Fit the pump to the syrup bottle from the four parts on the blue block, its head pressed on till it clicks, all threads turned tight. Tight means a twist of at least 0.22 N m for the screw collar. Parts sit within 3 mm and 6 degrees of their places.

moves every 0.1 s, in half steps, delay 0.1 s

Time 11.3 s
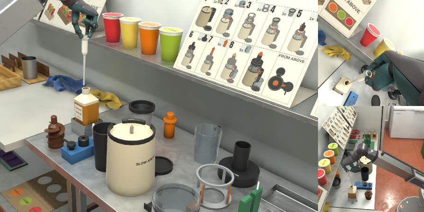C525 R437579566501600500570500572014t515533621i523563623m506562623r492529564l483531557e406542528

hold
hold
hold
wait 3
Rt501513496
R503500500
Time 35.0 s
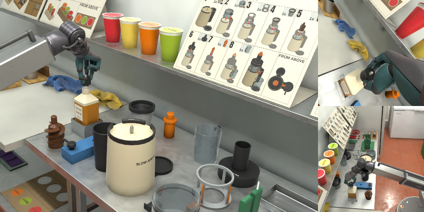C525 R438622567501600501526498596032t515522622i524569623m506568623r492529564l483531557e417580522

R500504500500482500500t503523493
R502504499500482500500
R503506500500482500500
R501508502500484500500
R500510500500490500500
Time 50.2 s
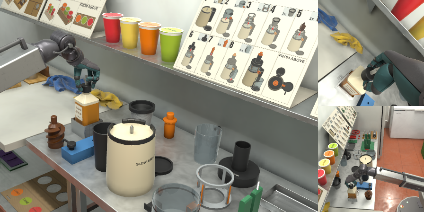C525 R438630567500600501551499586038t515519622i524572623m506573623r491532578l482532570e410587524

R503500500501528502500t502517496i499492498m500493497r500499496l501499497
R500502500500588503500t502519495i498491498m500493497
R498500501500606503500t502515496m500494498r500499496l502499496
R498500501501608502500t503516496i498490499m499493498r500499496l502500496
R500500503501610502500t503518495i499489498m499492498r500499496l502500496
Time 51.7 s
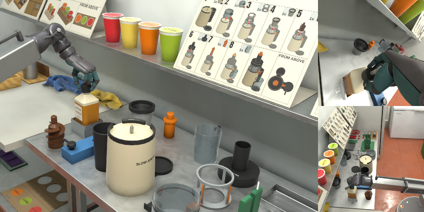C525 R437630567499600501599500510038t514520622i524573623m505573623r491531573l483531563e397587538

R504500499500392497500t501497500l499501506
R503498497502390499500t501500500r500501503l499501506
R502498499502390499500r500500502
R503500500502390499500
R504500502503390500500l500501502
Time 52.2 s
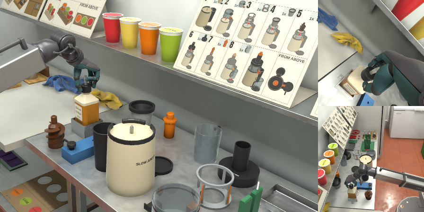C525 R437630567501600500541499591046t515517622i524578623m506578623r491531578l482532569e415587523

R506498501503390500500
R504498499500416500500
R503500500501458502500l500500501
hold
hold
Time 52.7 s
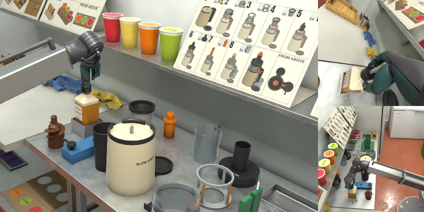C525 R438630567501600503472498596046t515517622i524578623m506578623r491531578l482532570e431587524

hold
hold
hold
R500502500
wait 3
R498500501t500503500i499496500m500497500
R497500500500502500500t500506500i499493500m500494500
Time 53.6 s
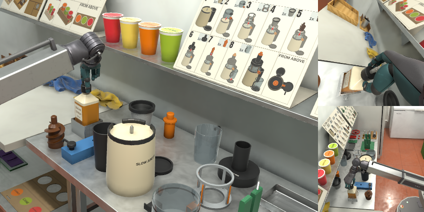C525 R438630567500600502472498596046t515517622i524578623m506578623r491531578l482532570e431587525

Rt500509500i500490500m500491500
R500498500500506500500t500503500i500499500m500499500
R500500500498530501500t502516495i499492499m500493498r500500497l501500498
R502500499498554501500t504532487i498484496m499485494r500499496l501499496
R500500500500566500500t506540480i498478494m499480491r500499496l502499496
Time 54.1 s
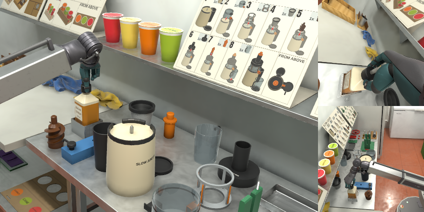C525 R437630567500600502489498599034t514524622i524572623m506572622r491531577l482532569e425587523

R500500500500568500500t506539481m499480492r500499496l502499496
R500498500501568502500t506540480i497476494m499479492r500499496l502500496
R500498500501568502500t507540480r500499496l501499496
R498498501500568500500r500499496l501499496
R501498502500568500500r500499496l500499496
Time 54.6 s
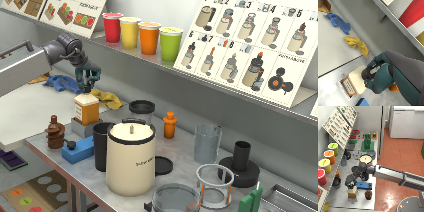C525 R437630567499600502545498589031t513525621i525571623m505570622r492529572l484531563e412588522

R501498502500568500500t509540480r500499496
R501500502498568501500t511538482i495479494m501481493r500499496
R503500500498570501500t514536483i495481494m501482493r500500496l500501499
R502500499500500500500t516533485i495483495m500483493
R502500499t519534485m498482493r500500497l500501499
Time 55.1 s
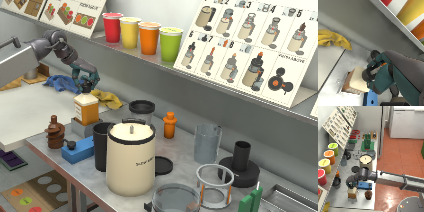C525 R437631567500600502589499545030t506525621i525569623m507572622r492528567l483530558e400588530

Rr500500497
hold
hold
Rt513536484i497480495r500501498
Rt513540480i496477494m500479492
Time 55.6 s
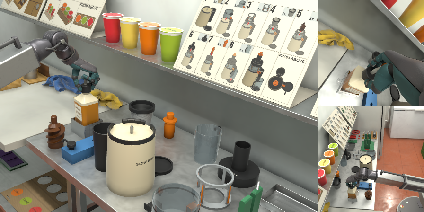C525 R437631567500600502582499557031t512525621i524570623m505571622r492528565l483531556e401588529

Rt513541479
Rt509528489i497485496m500486495r500500499
Rt502507498i500496499m500497499r500499500
R502498499t500499500i501500500m500501500
R502496499i500501500m500501500
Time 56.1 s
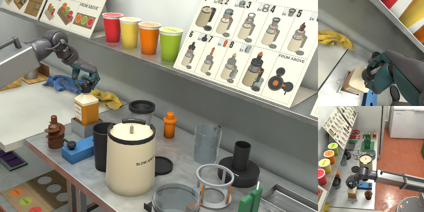C525 R437630567500600502583499557033t512523621i525571623m505572622r492528564l483531556e401588529

R502490499t501500500m500501500
R500470500t501500500i499501500m500501500r500501500
R500448500t501497500i500503500m500503500
R500424497497502500500t502492500i499508500m500507500r500500503l500500505
R500418484497504500500t502497500i499503500m501503500r499500503
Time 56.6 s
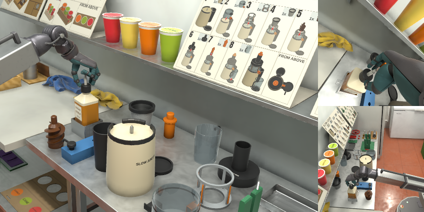C525 R437622567500600502583499556039t513521622i525574623m505575622r492529565l483531557e401578529

R497442450497512500500t502500500i499500500m501500500r499501509l500500509
R496472417498522501500t501503500i500497500m501497500l500500504
R493492404498526501500i500497500l500500506
R493502401500526500500r500501503l500500504
R495510400500528500500r500501503l500501503
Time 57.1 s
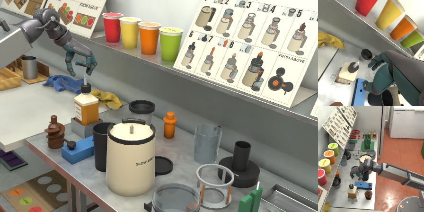C525 R435611548500600501591500541040t515520622i524575623m506575622r492530574l482531566e396571514

R493516401498528501500l500501502
R494528406497528500500r500501502l500501502
R494546414497528500500l500501502
R496566430498526501500l500501502
R498582447498524501500l500501502
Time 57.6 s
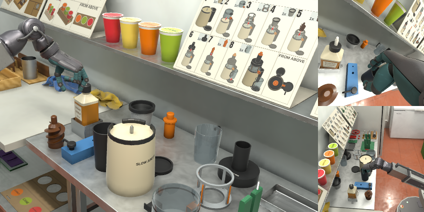C525 R433619523500600501599500515040t515520622i524574623m506575622r492531578l482532569e390581498

R500594469498518501500
R500598484498514501500t500501500
R501598494499512498500
R500594500499512498500
R501578502498508501500
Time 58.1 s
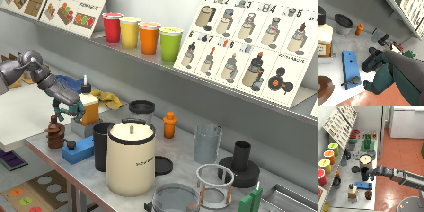C525 R433645516500600501600500500039t515520622i524574623m506575622r492531579l482532570e387603496

R501556502500506500500
R501534502500504500500
R500520500
hold
hold
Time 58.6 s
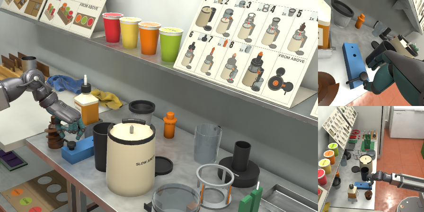C525 R433656516500600500600500496039t515521622i524574623m506575622r492531579l482532570e387611497

R501508502
R503518503
R504524502
R503524500
R501522502
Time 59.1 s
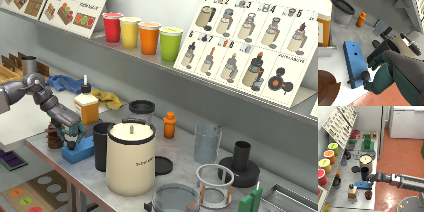C525 R433660517500600500600500496039t515521622i524574623m506575622r492531579l482532570e387614497

R501520502t500501500i500498500m500499500
R501512502t500505500i500495500m500496500
Rt500508500i500495500m500492500
R500502500t500504500i500495500m500491500
Rt500504500i500495500m500496500
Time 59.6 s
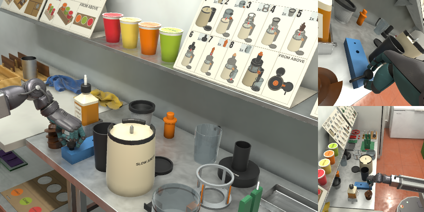C525 R433664517500600500600500496028t515526622i524570623m506569623r492531579l482532570e387617497

Rt500499500i500498500m500501500
Rt501508498i499497499m500498499r500500498l501500499
Rt502516495i499494498m500494497r500499496l501499496
Rt501511497i499496499m500496499l502499496
Rt501511497i499494499m500495499r500499496l502499496
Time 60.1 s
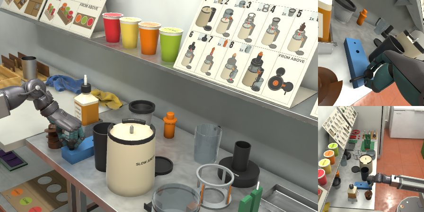C525 R433664517500600500600500496024t515528621i524568623m507567622r492531576l482532568e387617497

Rt501513496i499492499m499493498r500499496l501499496
Rt501514495r500499496l501499496
Rt501515495i499491498m500492497r500499496l501499496
R503498500i499490498r500499496l501500496
R503484500r500499496
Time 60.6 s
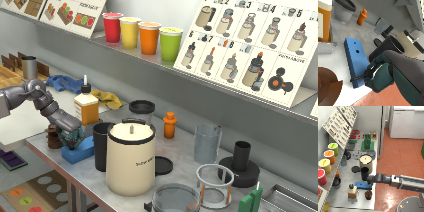C525 R433664517500600500600500496023t515529621i524567623m506567622r492529571l484530561e387617497

R501468502i499491498r500499496l500500498
R501448502r500499496l500500498
R500430500
R500412500t502515495r500500496l500501499
R503402500t503518494i498490498m499491497
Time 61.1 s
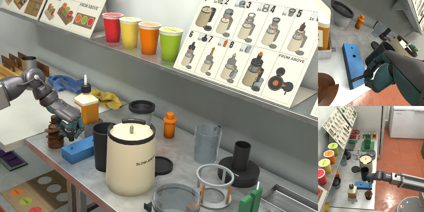C525 R433650517500600500600500496023t515528621i524567623m507567622r492528566l484530557e388603497

R503400500t503520493i498489497m499489496
R501400502t503522492i498487497m499488496r500501498
R502400509500494500500
R503402519500484500500m500489496
R504418530500476500500i498488497
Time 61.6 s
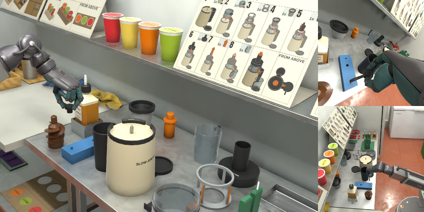C525 R433622518500600501600500499023t515528621i524566623m506566622r492529564l483531557e389579498

R505438537500468500500
R505456540500464500500
R505468540500466500500
R505478540500466500500
R505486540500464500500
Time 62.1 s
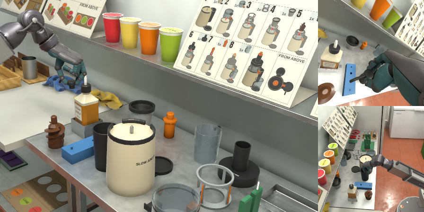C525 R434607528500600500595500530023t515528621i524566623m506566622r492529564l483531557e393569501

R505490540501466502500
R505492540503466500500
R505496540502464499500t502520493i499490498m499491497
R505500540500466500500t503522492i498489497m499490496
R505500540500466500500t503523491i498488497
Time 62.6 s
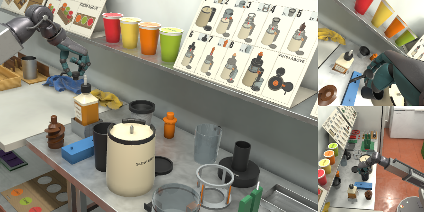C525 R435605539500600500580500560023t515528621i524567623m506566622r492529564l483531557e399566505

R505500540501466502500
R506500539501466502500
R506500539502464499500
R505502540502464499500
R503502541501466502500
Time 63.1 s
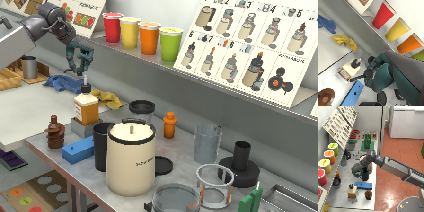C525 R436605550500600500555500583023t515529621i523567623m506566622r492529564l483531557e408566511

R503500541501466502500
R505500540500466500500
R505500540500466500500t502520493i499489497
R504500539500466500500t502522492i499487497m500489496
R503502531501472502500
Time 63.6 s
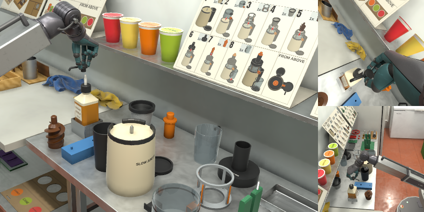C525 R437605560500600500528500596023t515529621i524567623m506566622r492529564l483531557e416565518

R504500523501480502500
R503500516500486500500t502519494i498490498m500491497
R502500509500492500500t501515495i498492498m500493497r499500498
R501500504
hold
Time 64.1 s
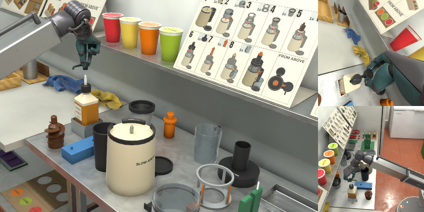C525 R438605566500600500510500599023t514528621i524567623m506566622r492529564l483531557e422565523

Rt502515495
hold
Rt502518494i498489498m500491497
R501504502500504500500t502520493i498488497m500490496
R500508503500510500500
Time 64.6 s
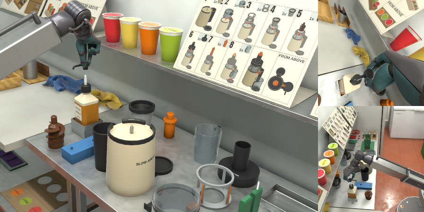C525 R438606566500600500512500599023t514529621i523567623m506567622r492529564l483531556e421565523

R500510503
R500512500
R502512499
R500512500
R501510502
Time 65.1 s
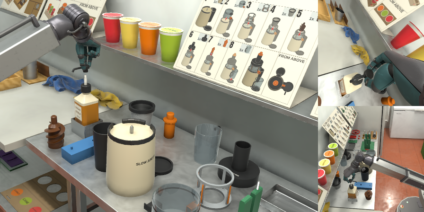C525 R437609567500600500515500599023t514529621i523567623m506566622r492529564l483531556e420568523

R501510502
R503510500
R502508499
R500508500
R500508500
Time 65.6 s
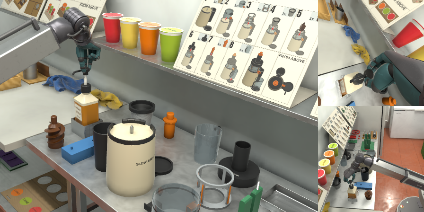C525 R437611567500600500515500599023t514529621i523567623m506566622r492529564l483531556e420570523

R500508500
R503508500
R503508500t503522492i499488497m500489496
R501510502t503525491i498486497m499488496
R501510502t504527489i498484496m499486495
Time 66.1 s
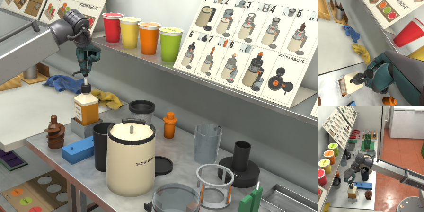C525 R437613567500600500515500599023t514529621i524567623m506566622r492529564l483531556e420571523

Rt504529488
Rm500486494
hold
Rt504530487i497482495m500485494
R502512499t505532485m499484493
R502516499
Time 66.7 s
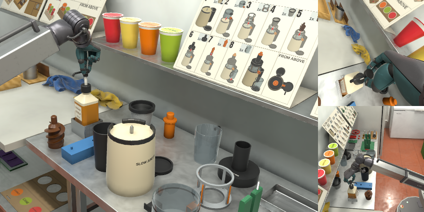C525 R437613567500600500515500599022t514529621i524566623m506566622r492529564l483531556e420572523

R503520500i498481494
R503522500
R501526502
R503530503
R504528502
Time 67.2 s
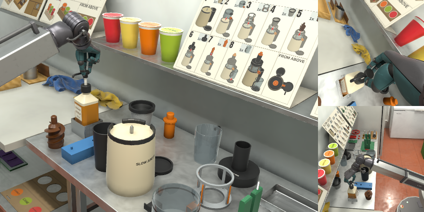C525 R437615567500600500515500599021t515529621i525566623m505565622r492529564l483531556e420574523

Rt505532485i496482495
hold
hold
R503510500t502519494i499490498m501491497r500500499
R503500500t500501500i501498500m500499500r500500499l501500500
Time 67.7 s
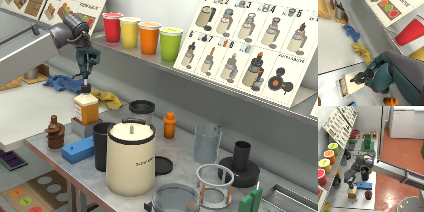C525 R437615567500600501515499599022t515530621i524567623m505566622r492529564l483531556e420574523

R501496502t500499500i501500500m500500499r499500500l499500500
R500496500t500499500m500500499r499500500l500500501
R500490500i500501500m500500499r500500499l500500501
R502480499t500500499m500501500r501500500l501500500
R500470500t500497499i499505499m500504500
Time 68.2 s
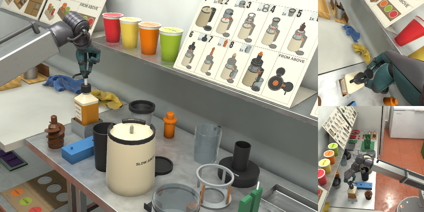C525 R437614567500600500515500599026t514527622i525568623m505567622r492529564l482531557e420572523

R500460500t500491500i499509500m500510501r500500503l500500502
R495452494t501490501i499509500m501510501r499501509l500500505
R487450487t501493501i499505500m501506501l500500507
R479458481r499502509l500500509
R478472480l500501509
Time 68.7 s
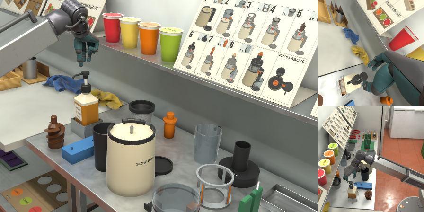C525 R435601565500600500515500599045t515517622i524578623m506578623r491529573l483531562e417561521

R484484484r500501504
R491490492r500501502l500501502
R497496497l500501502
hold
hold
